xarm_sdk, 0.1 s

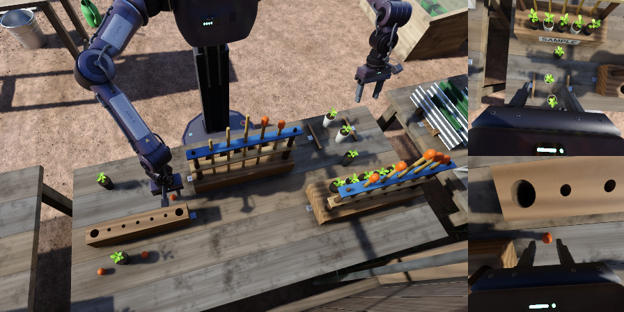R 534 -303 794, 1 0 -100, 0 -100 0, 41. L 429 491 1011, 34 0 -94, 0 -100 0, 64. Base. Camera 943 -172 1780, -46 13 -88, 26 97 1
right.set_servo_cartesian([534.2, -303.1, 794.4, -179.9, -0.3, 0.0])
right.set_gripper_position(320)
left.set_servo_cartesian([429.4, 490.9, 1010.9, 180.0, -20.1, 0.1])
left.set_gripper_position(494)
base.move(0.0, 0.0, 0.0)

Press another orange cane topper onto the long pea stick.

right.set_servo_cartesian([534.2, -303.1, 794.3, -179.8, -0.3, 0.0])
left.set_servo_cartesian([429.4, 489.1, 1011.4, 180.0, -20.1, 0.1])
base.move(-0.1, 0.0, 0.0)
